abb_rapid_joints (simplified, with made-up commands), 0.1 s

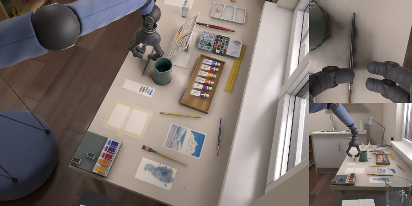R joints 107 -12 -123 66 -61 33 6, 812 268 776, -7 2 -100, -97 24 8, 18, tips 0 -21 158, 15 19 160, -15 19 160. Torso joints 540. Base. Camera 864 -618 1823, 0 52 -85, 100 6 4
MoveAbsJ [106.8,-12.4,-122.9,66.3,-61.3,33.2,5.7], v10, fine, tool0;
g_MoveTo 17.7;
Set_thumb [0.0,-20.9,158.3];
Set_index [15.2,19.1,160.0];
Set_middle [-15.2,19.5,160.1];
Set_torso [540.1];
Set_base [0.0,0.0,0.0];

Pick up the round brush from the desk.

MoveAbsJ [105.8,-12.9,-124.0,64.1,-60.9,33.4,4.4], v150, fine, tool0;
g_MoveTo 18.1;
Set_thumb [0.0,-20.2,158.6];
Set_index [15.2,19.2,160.4];
Set_middle [-15.2,19.7,160.1];
